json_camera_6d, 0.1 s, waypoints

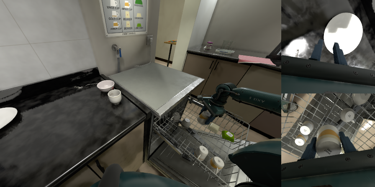R 387 150 570, -10 81 58, 3 -58 82, 57. L -675 104 242, -18 62 77, 21 -74 64, 28. Base. Head -14 37. Camera 1226, 0 -80 -60
{"right": {"position": [0.387, 0.150, 0.570], "rotation": [-0.994, -0.105, -0.034, 0.033, -0.579, 0.815], "gripper": 0.057}, "left": {"position": [-0.675, 0.104, 0.242], "rotation": [-0.960, -0.282, -0.003, 0.214, -0.736, 0.642], "gripper": 0.028}, "base": [0.000, 0.000, 0.000], "head": [-0.245, 0.645]}

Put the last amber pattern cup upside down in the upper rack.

{"right": {"position": [0.417, 0.204, 0.648], "rotation": [-0.999, -0.024, 0.038, 0.045, -0.592, 0.805], "gripper": 0.052}, "left": {"position": [-0.785, 0.132, 0.238], "rotation": [-0.887, -0.421, -0.186, 0.133, -0.621, 0.773], "gripper": 0.028}, "base": [0.000, 0.000, 0.000], "head": [-0.242, 0.645]}
